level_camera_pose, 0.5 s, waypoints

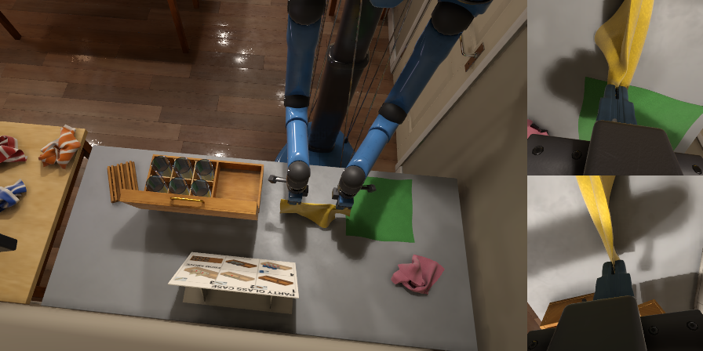R 114 1293 438, -1 99 -11, -10 -11 -99, 2. L 294 1292 418, -1 99 -12, 10 12 99, 2. Base. Camera 2255, 0 92 39, 100 0 0
R528823359499599489490489401002 L573823355499599488510512599002 B500500500

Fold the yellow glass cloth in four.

R529821357499599487490487401001 L574820352499599486510514598000
